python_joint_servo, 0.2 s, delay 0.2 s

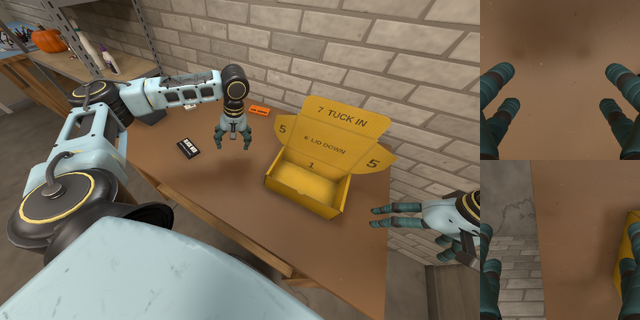R joints 74 67 -68 123 89 -99 -36, 398 -249 1004, 0 1 -100, 0 100 1, 112, tips 19 -66 131, 19 66 131, -19 66 131, -19 -66 131. L joints 83 63 -82 112 86 -96 -10, 441 269 981, -1 6 -100, -52 85 6, 78, tips 19 47 131, 19 -47 131, -19 -47 131, -19 47 132. Torso joints 712. Base. Head 32 53. Camera 115 37 1404, 51 32 -80, 52 -85 0
right.servo_j([1.293, 1.169, -1.182, 2.146, 1.551, -1.733, -0.620])
right.gripper.move(0.112)
right.move_thumb(0.019, -0.066, 0.131)
right.move_index(0.019, 0.066, 0.131)
right.move_middle(-0.019, 0.066, 0.131)
right.move_ring(-0.019, -0.066, 0.131)
left.servo_j([1.449, 1.092, -1.427, 1.947, 1.502, -1.677, -0.175])
left.gripper.move(0.078)
left.move_thumb(0.019, 0.047, 0.131)
left.move_index(0.019, -0.047, 0.131)
left.move_middle(-0.019, -0.047, 0.131)
left.move_ring(-0.019, 0.047, 0.132)
torso.move(0.712)
base.move(0.000, 0.000, 0.000)
head.move(0.551, 0.923)

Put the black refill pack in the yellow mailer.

right.servo_j([1.293, 1.172, -1.182, 2.145, 1.555, -1.740, -0.623])
left.servo_j([1.379, 1.424, -1.396, 1.948, 1.525, -1.588, -0.109])
left.move_ring(-0.019, 0.047, 0.131)
